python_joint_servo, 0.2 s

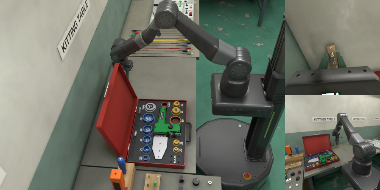R joints 3 60 63 0 57 -83, 678 -99 50, 0 0 -100, -98 17 0, 26. Torso joints 435. Base. Camera 313 1118 1191, 15 -68 -72, -99 -12 -9
arm.servo_j([0.055, 1.047, 1.104, 0.005, 0.991, -1.455])
arm.gripper.move(0.026)
torso.move(0.435)
base.move(0.000, 0.000, 0.000)

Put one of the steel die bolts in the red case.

arm.servo_j([0.056, 1.045, 1.106, 0.005, 0.986, -1.451])
